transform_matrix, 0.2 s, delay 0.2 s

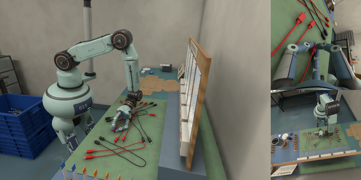R 370 -41 18, 6 -89 -46, -85 -28 44, 11, tips 0 -16 145, 7 4 143, -13 10 146. Base. Camera 860 -543 556, -52 75 -40, 82 57 -1
matrix: 0.523 -0.850 0.056 0.370 -0.362 -0.282 -0.889 -0.041 0.772 0.444 -0.455 0.018; gripper: 0.011; thumb: 0.000 -0.016 0.145; index: 0.007 0.004 0.143; middle: -0.013 0.010 0.146
base: 0.000 0.000 0.000

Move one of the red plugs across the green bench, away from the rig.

matrix: 0.523 -0.851 0.057 0.370 -0.362 -0.282 -0.889 -0.039 0.772 0.444 -0.455 0.024; gripper: 0.012; index: 0.009 0.005 0.143; middle: -0.015 0.011 0.146
